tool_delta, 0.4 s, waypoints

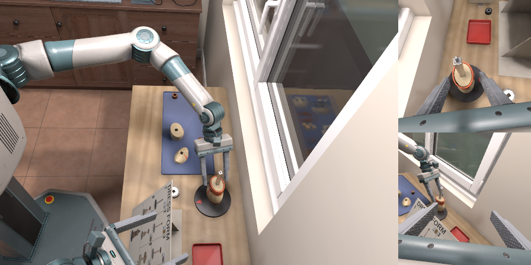R -16 788 235, 76 43 49, 60 -17 -78, 128. L 147 1034 524, 15 85 -51, -96 0 -28, 72. Base. Camera 1189, 7 81 58, 100 -8 0

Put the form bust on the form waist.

R500499500 L411520450477484544505 B500500500
